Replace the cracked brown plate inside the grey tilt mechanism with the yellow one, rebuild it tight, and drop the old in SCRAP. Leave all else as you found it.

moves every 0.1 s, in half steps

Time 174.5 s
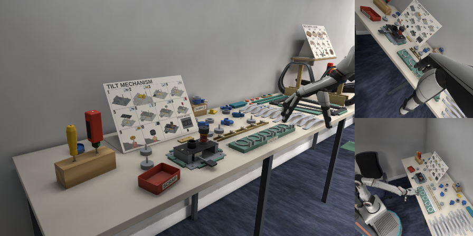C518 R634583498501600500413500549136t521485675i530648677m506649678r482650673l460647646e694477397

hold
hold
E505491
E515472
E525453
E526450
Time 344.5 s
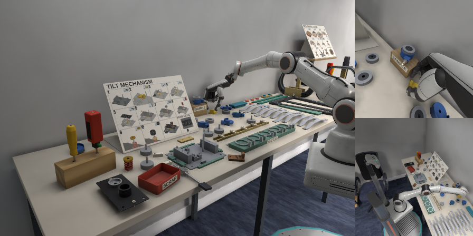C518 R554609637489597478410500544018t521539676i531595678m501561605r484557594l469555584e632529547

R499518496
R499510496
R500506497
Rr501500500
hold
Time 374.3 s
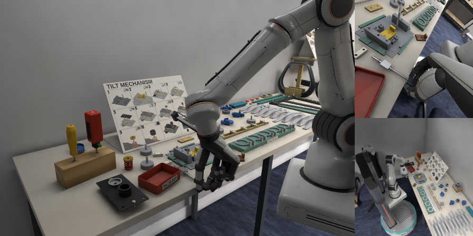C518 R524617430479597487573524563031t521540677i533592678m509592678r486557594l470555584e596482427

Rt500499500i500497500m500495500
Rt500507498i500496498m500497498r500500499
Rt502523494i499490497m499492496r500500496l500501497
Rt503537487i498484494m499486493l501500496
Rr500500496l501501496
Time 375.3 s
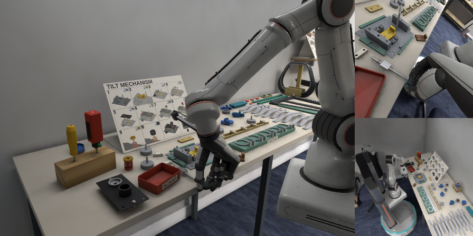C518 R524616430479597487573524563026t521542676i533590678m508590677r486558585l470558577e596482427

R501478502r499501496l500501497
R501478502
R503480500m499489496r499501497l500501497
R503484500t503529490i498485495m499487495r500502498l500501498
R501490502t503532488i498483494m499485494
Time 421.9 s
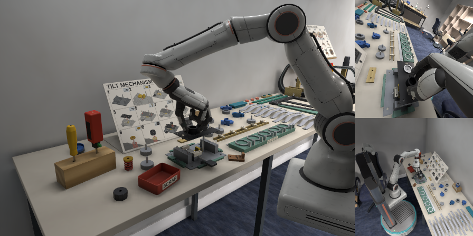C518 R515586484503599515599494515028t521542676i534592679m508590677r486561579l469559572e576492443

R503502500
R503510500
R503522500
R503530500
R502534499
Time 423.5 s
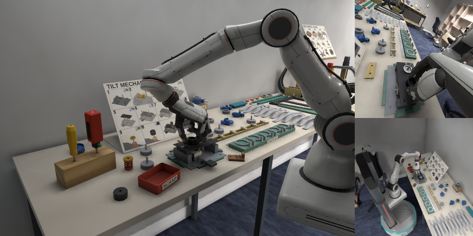C518 R515598484504598517599494514028t520541677i533592678m508589677r486561579l469559572e572495444

R500496500506504498500
hold
R503496497502500499500
hold
R503496500t504527492
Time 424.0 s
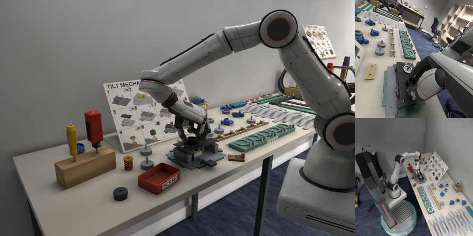C518 R515598484505598519599492512028t520541677i533592678m508589677r486561579l469559572e571496443

hold
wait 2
R503498500
R503500500
R503502500502500499500
R503502500
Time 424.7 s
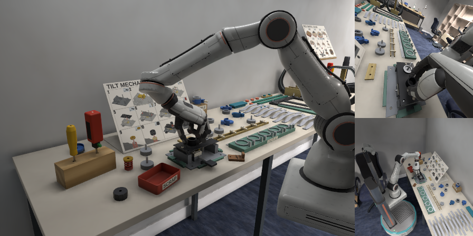C518 R515599484506598519599492512028t520541677i533592678m508589677r486561579l469559572e570496444

R503502500
R503500500
R503498500
hold
hold
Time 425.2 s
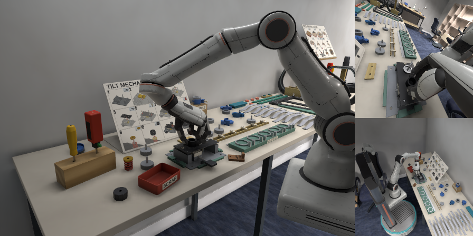C518 R515600484506598519599492512028t521541677i533592678m508589677r486561579l469559572e570497444

hold
hold
hold
R503492500
R503490500
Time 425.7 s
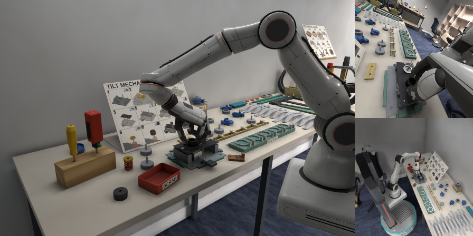C518 R515600484506598519599492512028t520541677i533592678m508589677r486561579l469559572e570496444

R503488500
R503486500
Rt505527492i498482494m500492497
hold
hold
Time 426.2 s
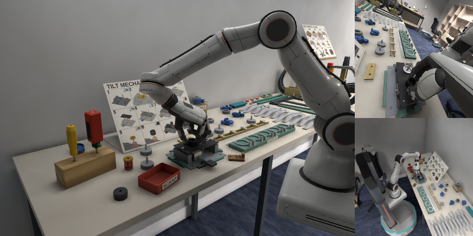C518 R515599484506598519599492512028t521541677i534592678m508589677r486561579l469559572e570496444

hold
R502494499
hold
hold
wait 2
R504496499502500499500
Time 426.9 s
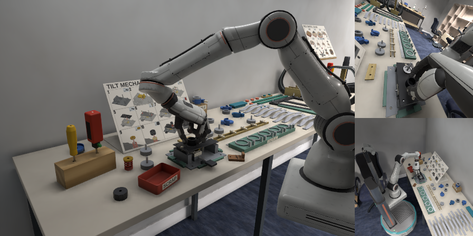C518 R515598484506598519599492512028t521541677i534592678m508589677r486561579l469559572e571496444

R504496499503500497500
R502496499503498497500
R502496499
R503494500502498499500
hold
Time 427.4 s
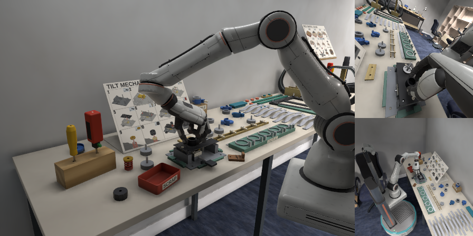C518 R515598484507598521599490513028t521541677i534592678m508589677r486561579l469559572e570496443

R503496500
hold
hold
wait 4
R503498500
R503500500
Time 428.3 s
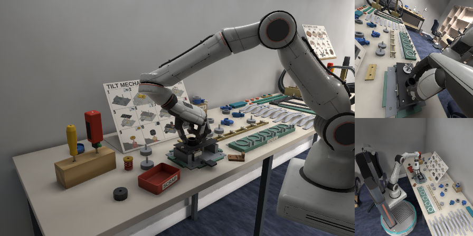C518 R515599484507598521599490514028t521541677i534592678m508589677r486561579l469559572e570497443

R503500500
R503500500
hold
hold
hold
hold
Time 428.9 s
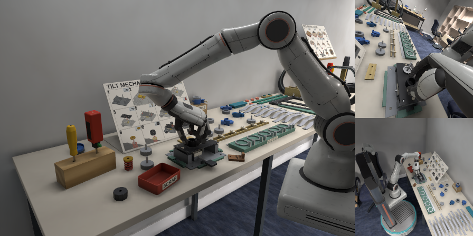C518 R515599484507598521599490514028t521541677i534592679m508589677r486561579l469559572e570497443

hold
hold
hold
hold
R502496499t505527492i496481494m500494498
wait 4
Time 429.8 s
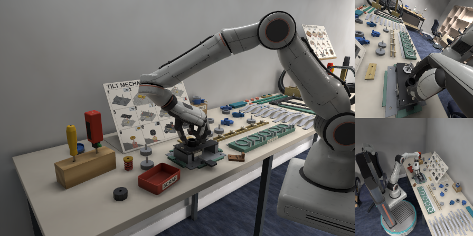C518 R515599484507598521599490514028t521541677i533592679m508589677r486561579l469559572e570497443

R502498499
hold
R503496500
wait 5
R503496500
R503498500
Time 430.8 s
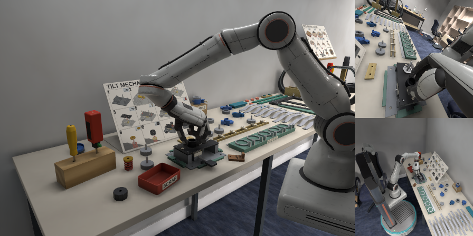C518 R515600484507597521599490514028t521541677i533592679m508589677r486561579l469559572e570497443

R503502500500498497500
R503504500
R503502500500498500500
R503500500
hold
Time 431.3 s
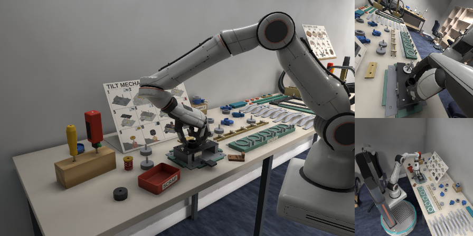C518 R515601484507598521598490515028t522541677i533592679m508589677r486561579l469559572e569497443

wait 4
R503500500t502513497i499490497m500497499
R503498500t500499500i500499500m500499500
Ri500501500m500501500
Rt500499500i499502500m500502500
Rt500499500i499502500m500503500
Rt500498500i500502500m500503500
Rt500493499i500506499m500509500r500497504l501498504
R503496500i500505499m500507500r501496505
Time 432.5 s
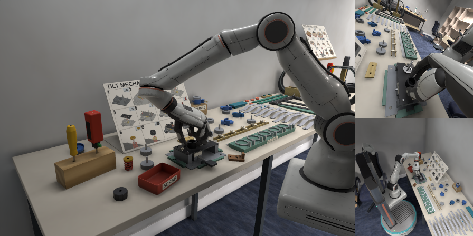C518 R515601484507597521598489515038t521537677i533597679m508594678r486560580l469559573e569497443

R503494500t500497500i500503499r500497509l501497508
R502492499m501501500r500499506l500499505
R502486499l500499503
R503478500i500499500r500500503l501500502
R503474500r500500503l501500502
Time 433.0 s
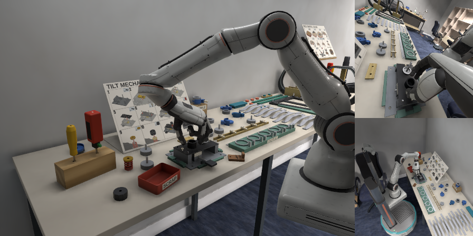C518 R515598483507597521598489515045t521533677i533600678m509599678r486557589l469556580e570497443

R503476500r500500503l501500502
R503480500r500500503l500500503
R503486500
R501492502
hold
